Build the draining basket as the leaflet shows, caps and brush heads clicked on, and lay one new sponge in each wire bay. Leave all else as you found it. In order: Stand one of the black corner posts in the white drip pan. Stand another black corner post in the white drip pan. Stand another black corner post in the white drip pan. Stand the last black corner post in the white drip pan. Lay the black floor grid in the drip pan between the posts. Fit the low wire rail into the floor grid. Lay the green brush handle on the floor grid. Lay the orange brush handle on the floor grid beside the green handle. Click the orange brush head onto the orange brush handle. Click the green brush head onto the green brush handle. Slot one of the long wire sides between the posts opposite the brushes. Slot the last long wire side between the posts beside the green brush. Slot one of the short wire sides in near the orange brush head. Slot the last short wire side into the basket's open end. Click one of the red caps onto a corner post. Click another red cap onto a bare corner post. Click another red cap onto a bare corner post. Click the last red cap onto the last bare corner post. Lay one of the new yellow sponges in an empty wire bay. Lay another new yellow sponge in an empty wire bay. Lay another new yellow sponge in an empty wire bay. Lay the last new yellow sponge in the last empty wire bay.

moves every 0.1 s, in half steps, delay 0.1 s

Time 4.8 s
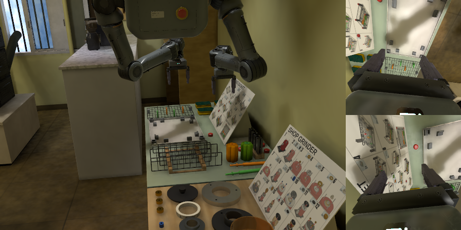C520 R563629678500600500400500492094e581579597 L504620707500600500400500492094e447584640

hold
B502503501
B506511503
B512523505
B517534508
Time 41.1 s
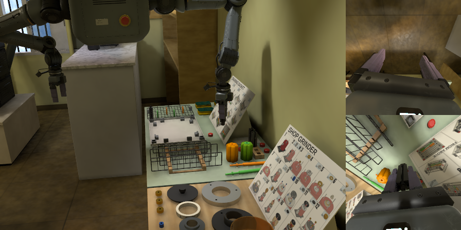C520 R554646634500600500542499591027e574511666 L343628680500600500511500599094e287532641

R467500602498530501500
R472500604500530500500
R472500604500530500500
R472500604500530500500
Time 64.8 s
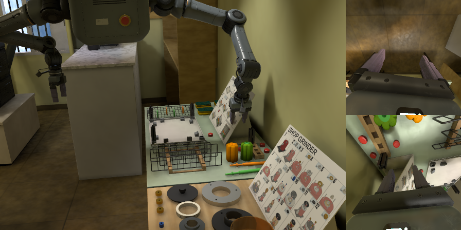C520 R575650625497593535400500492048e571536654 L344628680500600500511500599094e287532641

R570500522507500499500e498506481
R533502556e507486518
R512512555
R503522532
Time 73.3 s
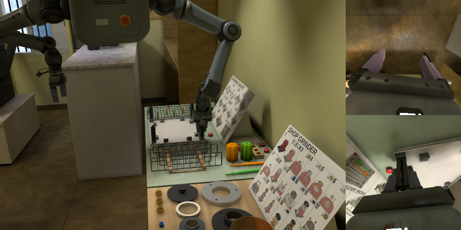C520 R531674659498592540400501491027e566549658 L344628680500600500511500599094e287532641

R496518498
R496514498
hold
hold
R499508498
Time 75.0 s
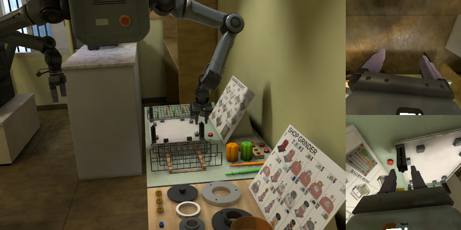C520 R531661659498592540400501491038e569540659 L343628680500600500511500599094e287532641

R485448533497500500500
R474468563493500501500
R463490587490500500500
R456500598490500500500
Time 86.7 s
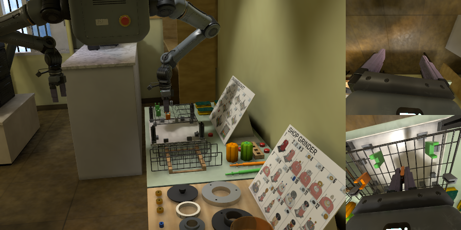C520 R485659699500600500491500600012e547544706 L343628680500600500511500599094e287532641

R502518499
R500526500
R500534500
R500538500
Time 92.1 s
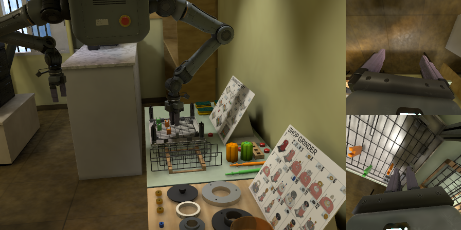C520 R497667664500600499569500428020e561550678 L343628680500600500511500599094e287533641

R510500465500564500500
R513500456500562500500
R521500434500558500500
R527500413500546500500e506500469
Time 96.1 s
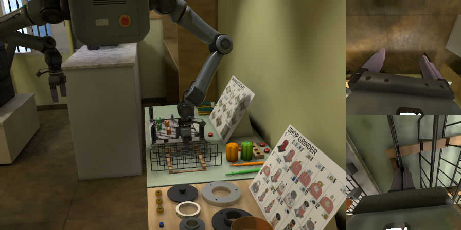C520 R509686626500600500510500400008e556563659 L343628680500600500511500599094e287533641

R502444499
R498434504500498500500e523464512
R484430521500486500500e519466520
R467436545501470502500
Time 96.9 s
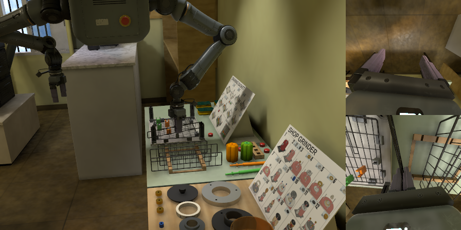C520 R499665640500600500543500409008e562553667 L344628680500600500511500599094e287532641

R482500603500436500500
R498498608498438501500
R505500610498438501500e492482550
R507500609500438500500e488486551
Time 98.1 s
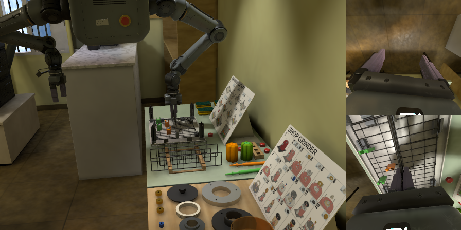C520 R495668699500600500600500508008e554550692 L343628680500600500511500599094e287532641

R500512500
hold
hold
hold
hold
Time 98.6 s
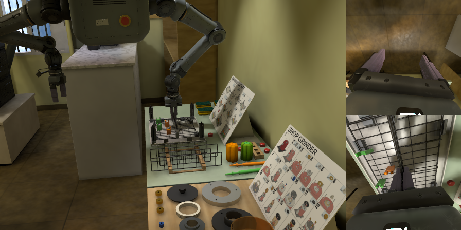C520 R495671700500600500600500508008e554551692 L343628680500600500511500599094e287532641

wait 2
R500502500
R499508498498498501500
R499510498
R499510498
R500510500
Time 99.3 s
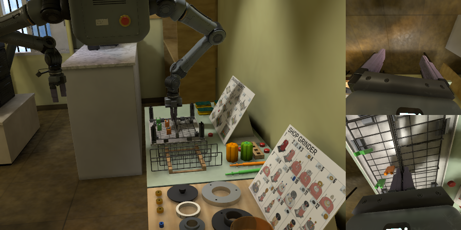C520 R495672699500600499600501509008e553552693 L343628680500600500511500599094e287532641

R500510500
R499510498
R499512498
R500512500
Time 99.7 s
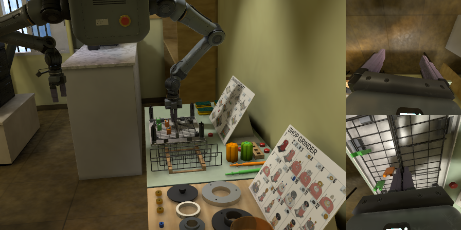C520 R495675699500600499600501509008e552553693 L343628680500600500511500599094e287532641

R502510499
R502510499
R500510500
R500510500
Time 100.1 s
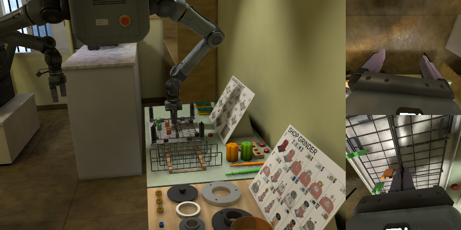C520 R495677699500600500600500509008e551554693 L343628680500600500511500599094e287532641

R500510500
R500512500
R500510500
R500506500
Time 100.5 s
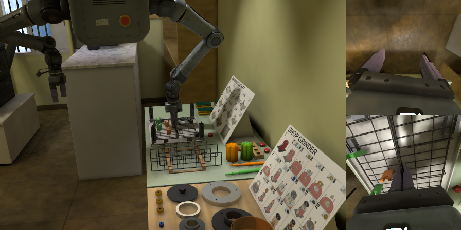C520 R495680699500600499600501509008e550556693 L343628680500600500511500599094e287532641

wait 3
R500502500500500500510
R500500500500500500506
hold
hold
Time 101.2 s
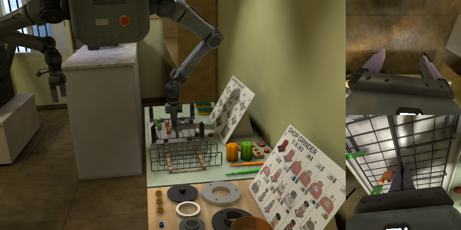C520 R495681699500600500600501509008e550556692 L343628680500600500511500599094e287532641

hold
hold
hold
R500488500
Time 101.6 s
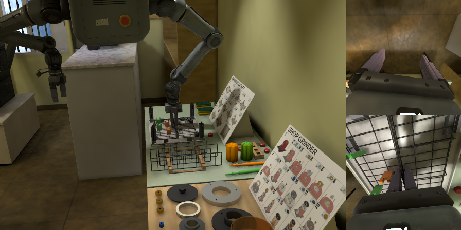C520 R495681699500600500600500509014e550556692 L343628680500600500511500599094e287532641

R500472500
R501460502
R500454500
R500448500
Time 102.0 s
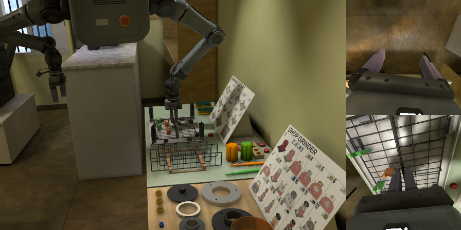C520 R495674699499600500600501509014e552553692 L343628680500600500511500599094e287532641

R500440500
R500430500
R502422499
R500432500
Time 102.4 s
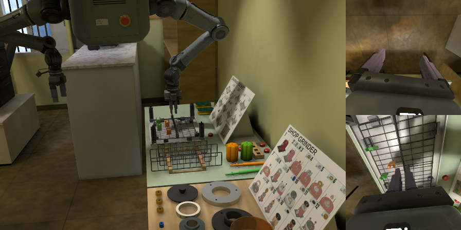C520 R495659699499600500600501509014e557546691 L343628680500600500511500599094e287532641

R500452500
R498474501
R500490500
hold
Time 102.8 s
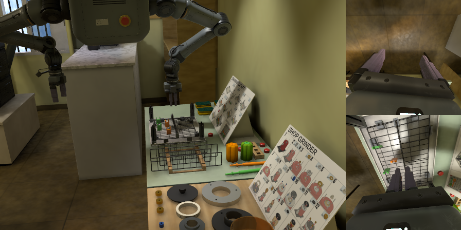C520 R495650699500600500600501509014e560541691 L343628680500600500511500599094e287532641

hold
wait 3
R497500500
hold
R498500501
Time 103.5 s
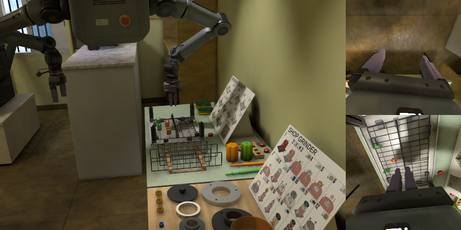C520 R495650699500600500600501509014e560541691 L343628680500600500511500599094e287532641

hold
hold
B500500498
B500500486
B500501468
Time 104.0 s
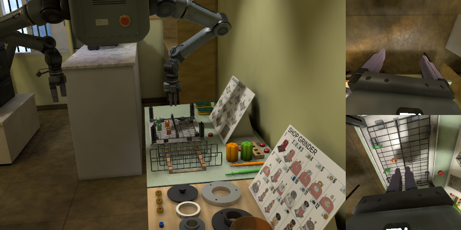C520 R495650699499600500600501508014e560541691 L344628681500600500511500599094e287532641

B500502453
B500502447
B500501450
B500501461
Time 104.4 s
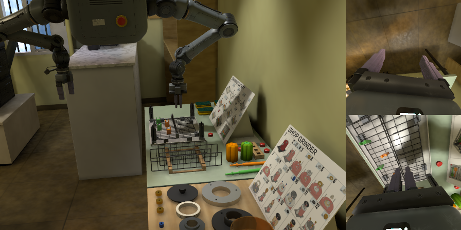C520 R503650689500600500600500494014e566541674 L351628693500600500526500597094e289532659

B500500479
hold
hold
hold
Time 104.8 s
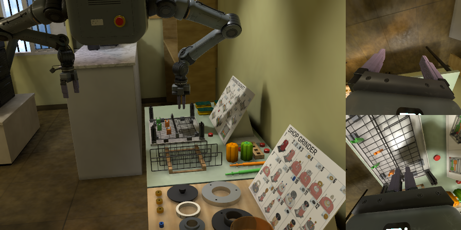C520 R507650685499600500599501488014e569541663 L354628697500600500531500595094e291533670

hold
hold
R510500484500506500522
R519500463500512500500
R533500439500518500500
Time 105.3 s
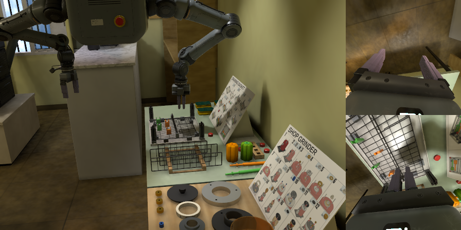C520 R507650684499600500599501487014e569540662 L354628697500600500531500595094e291532670

R541500424500524500500
R548500414500526500500
R550500410500528500500
R551498408500528500500
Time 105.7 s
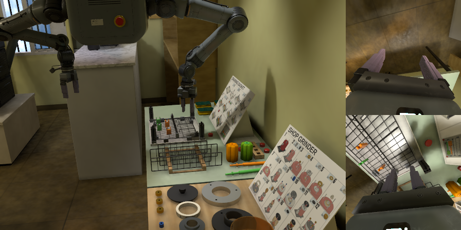C520 R516650668500600500595500470036e574531651 L354628697500600500531500595094e291532670

R551500408500528500500
R550500410500528500500
R550500410501530502500
R550500410503530500500
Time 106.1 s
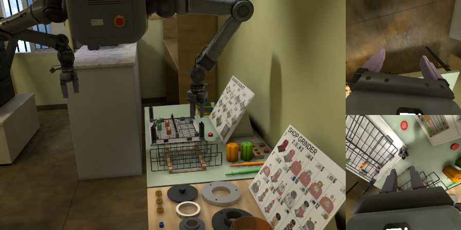C520 R528650645499600499585500447036e577517639 L354628697500600500531500595094e291532670

R551500411502528499500
R550500410500528500500
R550500410500528500500
R551500408500528500500
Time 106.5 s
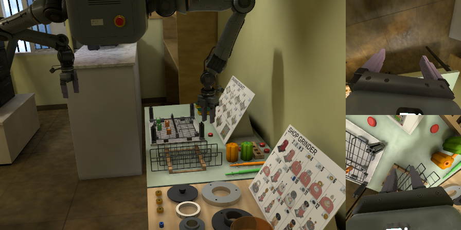C520 R539650627499600500573500432036e577514637 L354628697500600500531500595094e291532670

R550500410500530500500
R550500410500530500500
R550500410500528500500
R549500408499528498500
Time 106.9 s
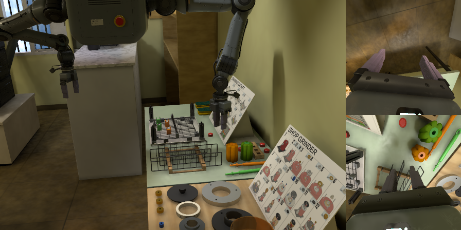C520 R550650606499600500556500417036e577515636 L354628697500600500531500595094e291532670

R549500408499528498500
R550502410500528500500
R551502408500528500500
R550508410499528498500
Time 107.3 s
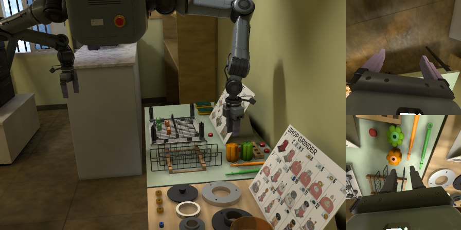C520 R561650586499600500537500407036e576524633 L354628697500600500531500595094e291532670

R545520416500526497500
R531552441502520499500
R517578468500512500500
R507582489
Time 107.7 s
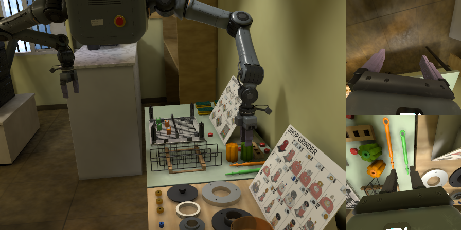C520 R571656568500600500518501402036e571538625 L354628697500600500531500595094e291532670

R503568497
R501548502
R500534500
R501528502
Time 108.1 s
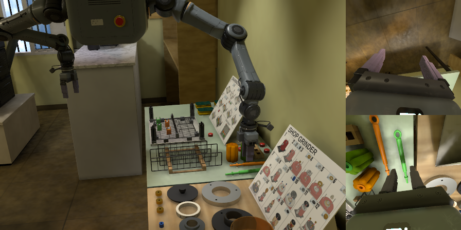C520 R572670567499600500516500401036e564550620 L354628697500600500531500595094e291532670

R500526500
R500514500
R500504500
hold
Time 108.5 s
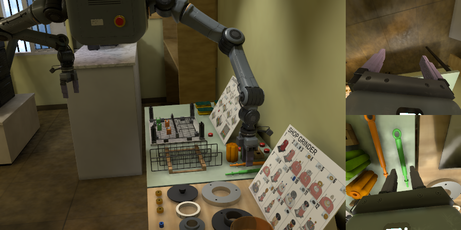C520 R572676567500600500516500401036e562553618 L354628697500600500531500595094e291532670

R501500502
hold
hold
hold
R503514500
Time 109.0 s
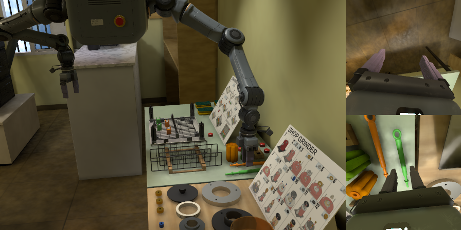C520 R572676567500600500516500401036e562553618 L354628697500600500531500595094e291532670

R503530500
R497540500
R498540501
R500534500
